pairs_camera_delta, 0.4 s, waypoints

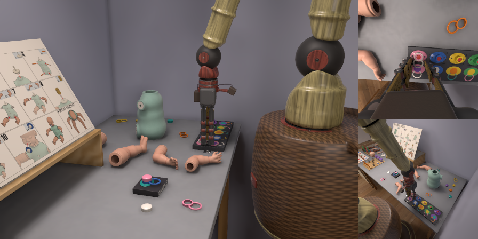R 100 60 1170, 2 96 29, 15 -29 95, 39. Base. Camera 437, -1 -96 -29

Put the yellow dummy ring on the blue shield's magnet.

position x=-54 y=-136 z=+32 rotation rx=-0.5 ry=-5.8 rz=-1.6 grip=+9 | base forward=+0 left=+0 turn_left=+0.0
